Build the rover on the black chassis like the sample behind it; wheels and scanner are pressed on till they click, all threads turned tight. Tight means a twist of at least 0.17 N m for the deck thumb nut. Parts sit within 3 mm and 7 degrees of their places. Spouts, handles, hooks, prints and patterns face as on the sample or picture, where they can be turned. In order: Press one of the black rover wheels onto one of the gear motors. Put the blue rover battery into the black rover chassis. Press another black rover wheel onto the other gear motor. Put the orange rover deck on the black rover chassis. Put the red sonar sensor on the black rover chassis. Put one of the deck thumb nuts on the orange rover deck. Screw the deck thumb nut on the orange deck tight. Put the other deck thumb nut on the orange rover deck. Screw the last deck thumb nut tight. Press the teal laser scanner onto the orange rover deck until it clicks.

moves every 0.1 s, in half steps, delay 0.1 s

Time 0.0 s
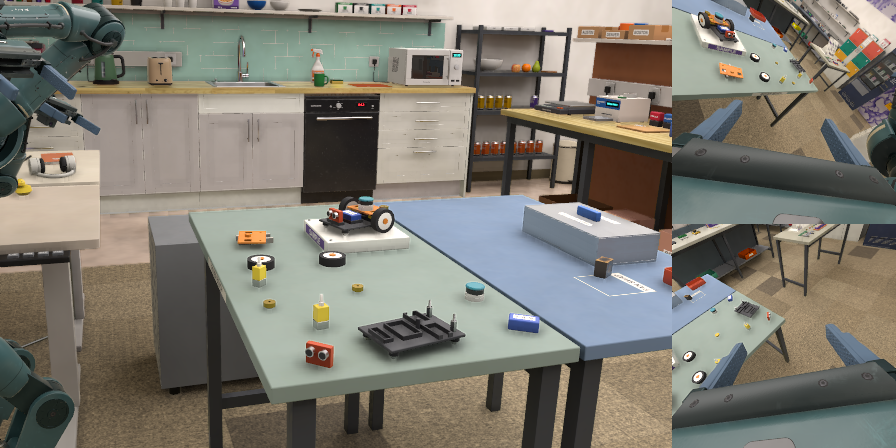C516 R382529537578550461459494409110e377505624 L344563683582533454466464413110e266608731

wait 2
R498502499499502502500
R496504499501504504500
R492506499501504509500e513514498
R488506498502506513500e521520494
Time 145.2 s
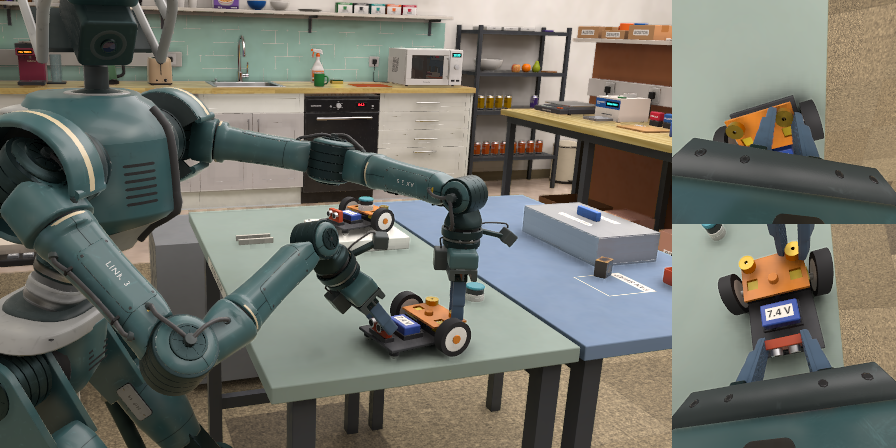C516 R523626532555578530547500412045e451603457 L555622541500600500474500403023e497563589

L500500500502616501500
L500500500500616500500
L500500500500616500500
L500500500500616500500
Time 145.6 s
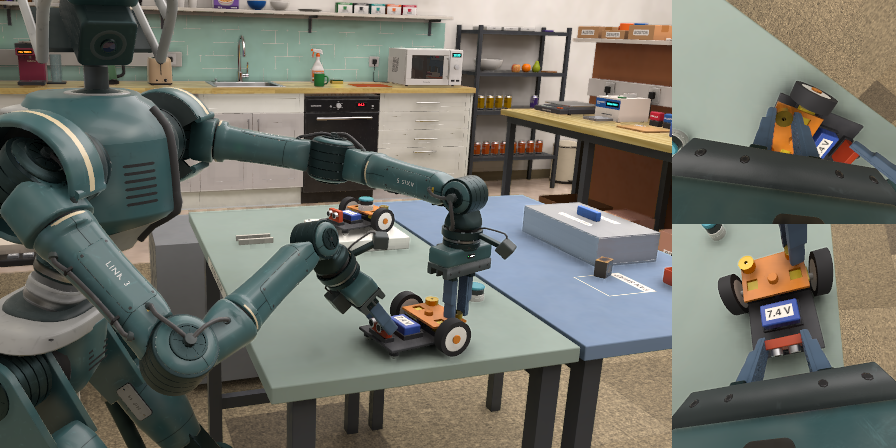C516 R523626532555578530547500412045e451603457 L555623540500600500410500457023e497562589

L500500500500618500500
L500500500500616500500
L500500500500616500500
L500500500500616500500
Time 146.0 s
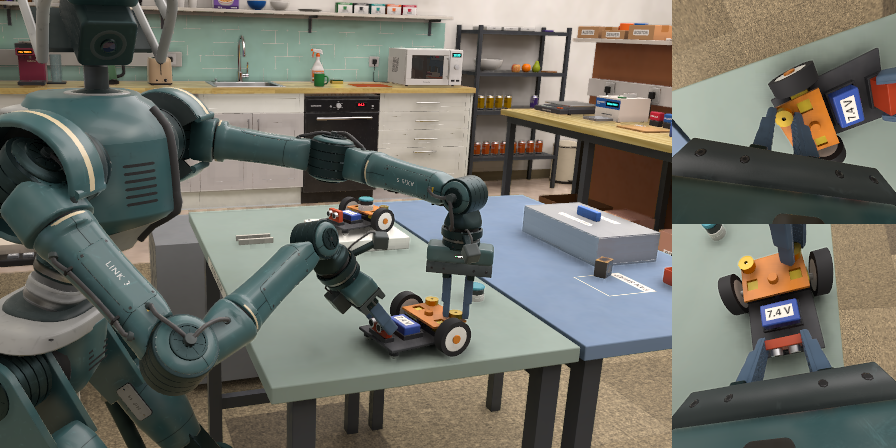C516 R523626532555578530547500412045e451603457 L555623540500600500409500542023e497562589

L500500500500616500500
L500500500500616500500
L500500500500616500500
L500500500500616500500
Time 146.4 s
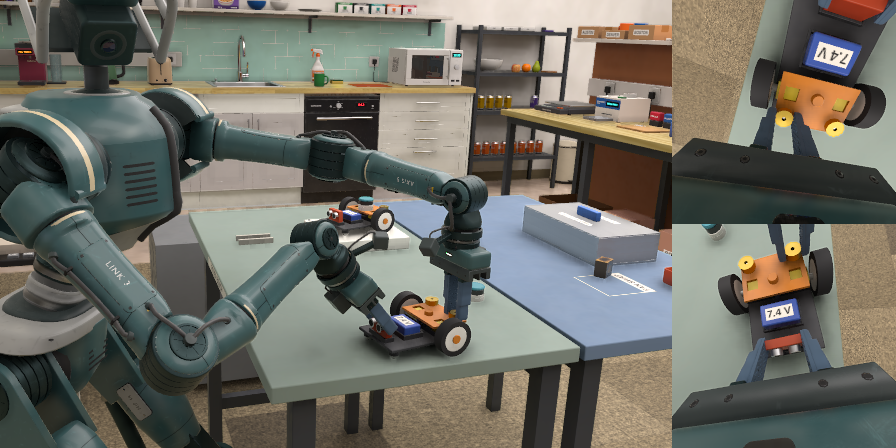C516 R523626532555578530547500412045e451603457 L555623541500600500473500596023e497561589

L500500500500612500500
L500500500500602500500
L500500500500584500510
L500500500500550500508
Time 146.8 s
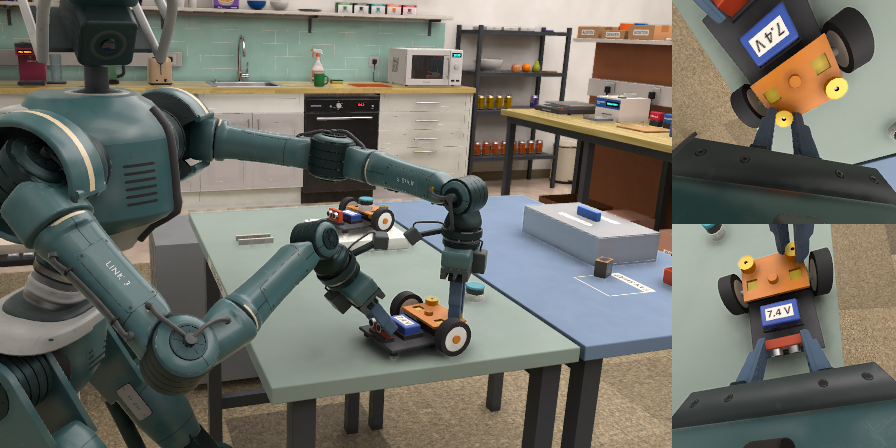C516 R523626532555578530547500412045e451603457 L555623541500600500545500589023e497561589

L500500500501518498500
hold
hold
hold
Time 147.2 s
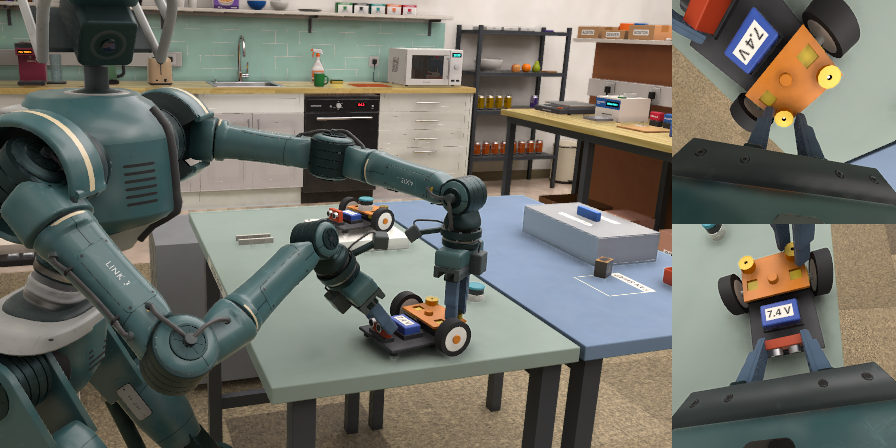C516 R523625532555578530547500412045e451603457 L555623541501600500552500585031e498561589

L500496500499466502500
L500492500499430502500
L500494500500404500500
L500498500500392500500
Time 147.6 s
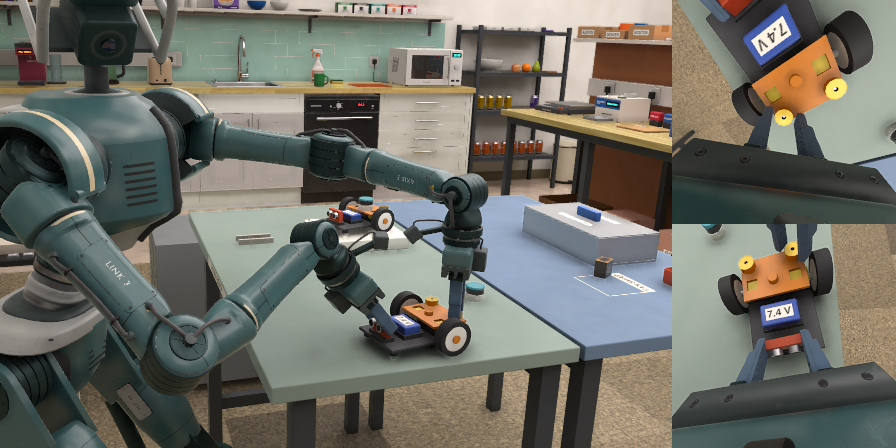C516 R523625532555578530547500412045e451603457 L555622541500600500510500599031e498561589

L502498501500386500500
L500500500500386500500
L500500500500384500500
L500500500500384500500
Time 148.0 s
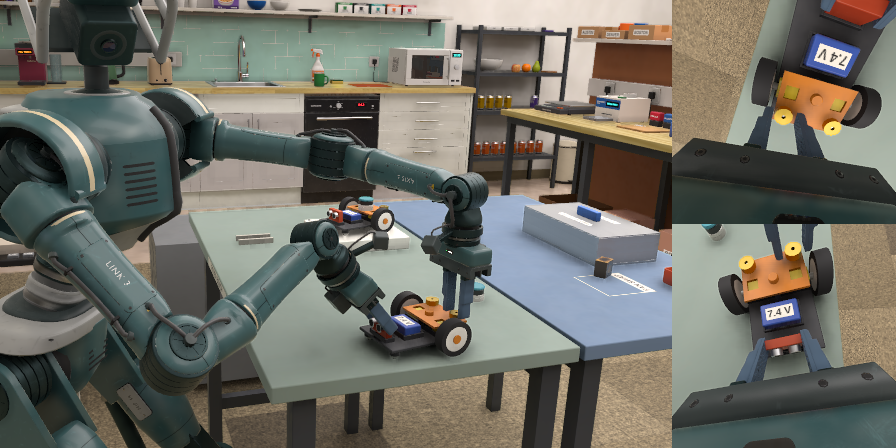C516 R523626532555578530547500412045e451603457 L555621541500600500432500573031e498561589

L500500500500384500500
L500500500500384500500
L500500500500382500500
L500500500501384498500
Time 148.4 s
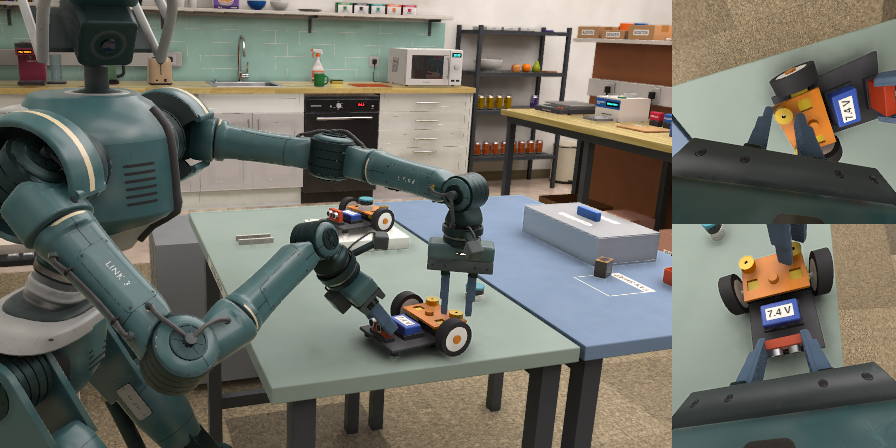C516 R523626532555578530547500412045e451603457 L555621541500600500400500495031e497561589

L500500500501384498500
L500500500498382499500
L500500500498384499500
L500500500500384500500
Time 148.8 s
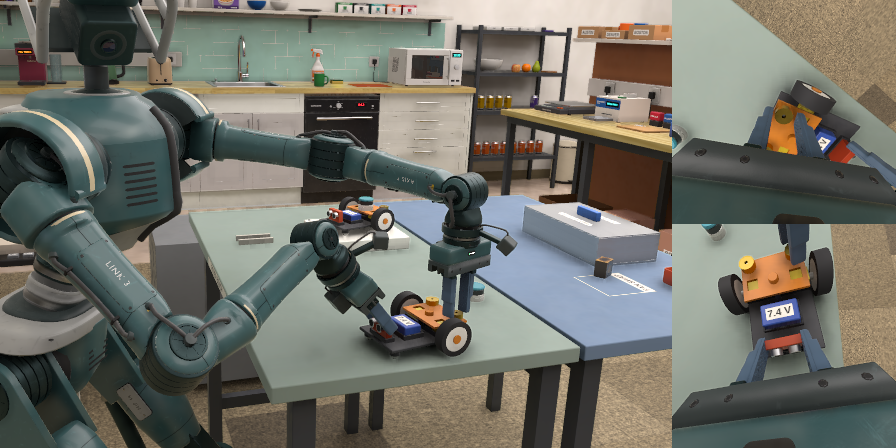C516 R523626532555578530547500412045e451603457 L555621541501600500439500421031e497562589

L500500500500384500500
L500500500500384500500
L500500500500384500500
L500500500500384500500
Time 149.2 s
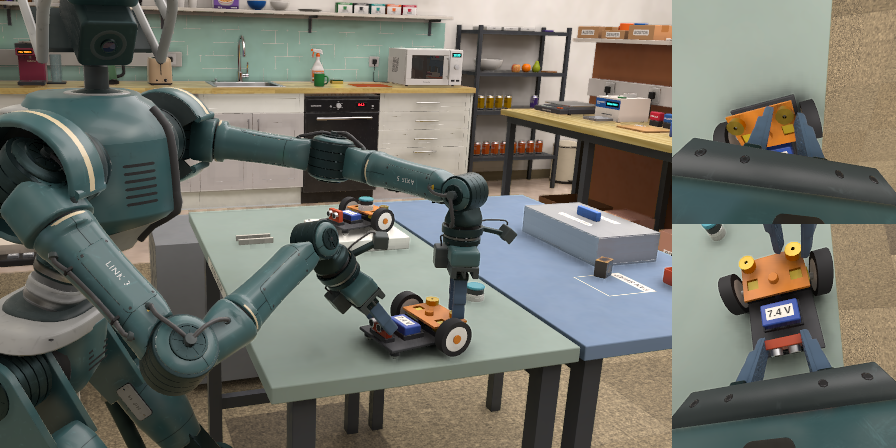C516 R523626532555578530547500412045e451603457 L555621541500600500520500402031e497562589

L500500500500382500500e498508499
L500500500500382500500
L498500499500384500500
L500502500500386500500
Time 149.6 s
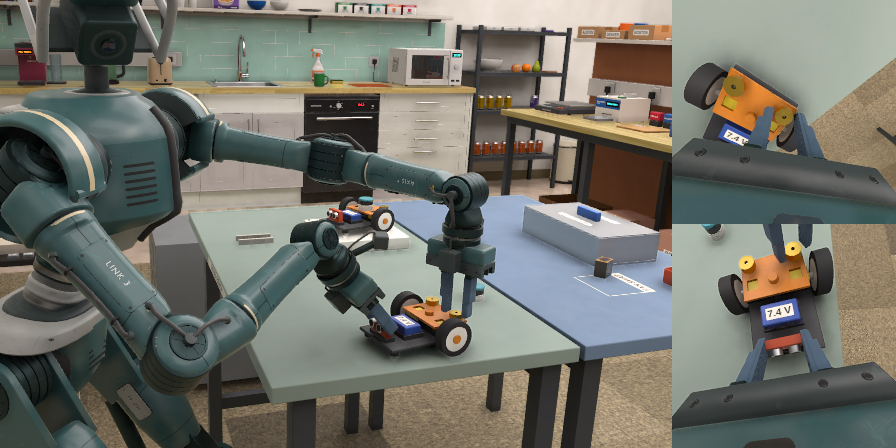C516 R523626532555578530547500412045e451603457 L555621541500600500588500453031e497563589

L500506500500400500500
L500508500500416500490
L500506500500452500500
L500502500500482500500
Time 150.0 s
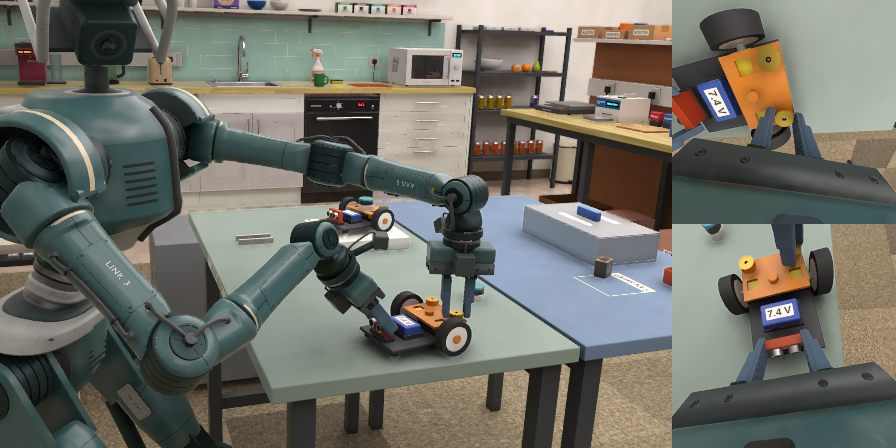C516 R523626532555578530547500412045e451603457 L555622541500600500599500510024e497564588

hold
L500500500500506500500
L500500500500534500495
L500502500500564500500
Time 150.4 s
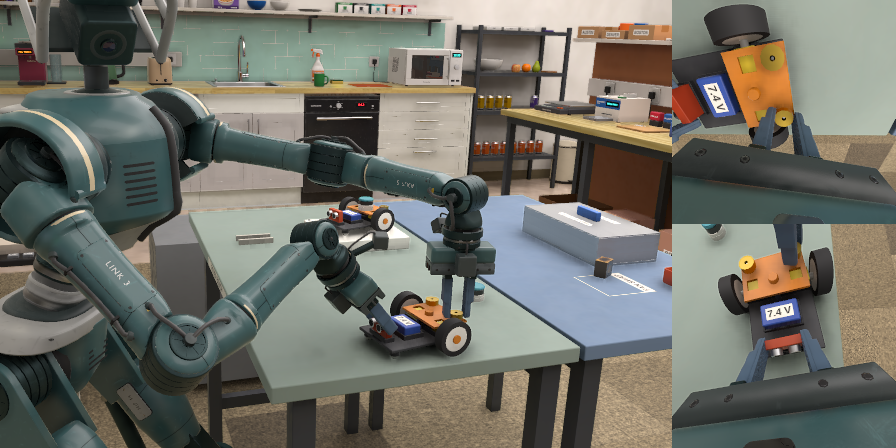C516 R523626532555578530547500412045e451603457 L555622541500600500600500502024e497564588

L500502500500588500500
L500502500500602500500
L500502500500608500500
L500502500500610500500
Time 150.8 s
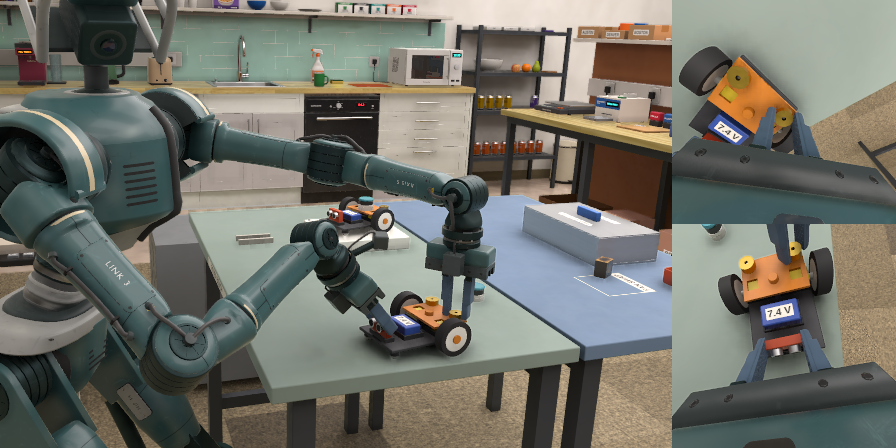C516 R523626532555578530547500412045e451603457 L555622541500600500576500435024e497564588

L498502499500612500500
L498502499500610500500
L500502500500610500500
L500502500500610500500
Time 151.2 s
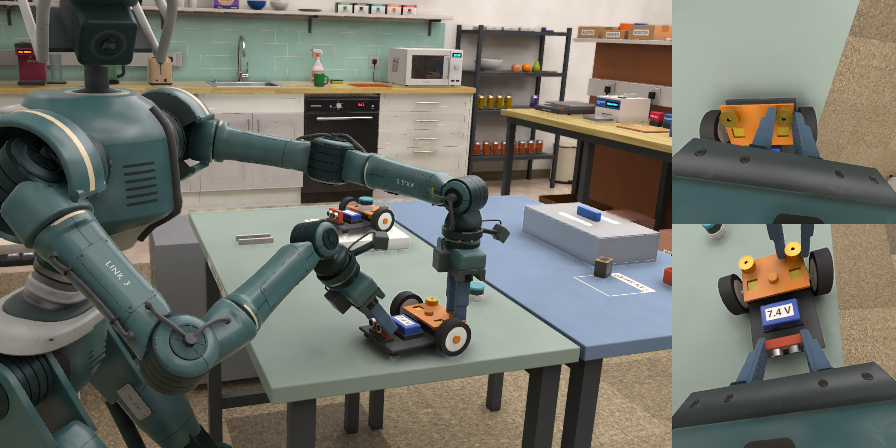C516 R523626532555578530547500412045e451603457 L555623541500600500504500400024e497563589

L500502500500610500500
L500502500500610500500
L500502500500610500500
L499502502500610500500
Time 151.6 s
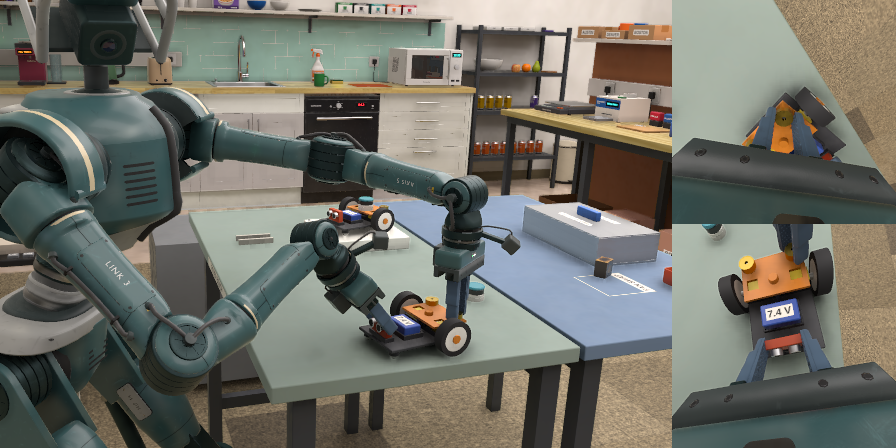C516 R523625532555578530547500412045e451603457 L555623540500600500429500429024e497562589

L499502502500610500500
L499502502502610501500
L500502500503612499500
L500502500500610500500
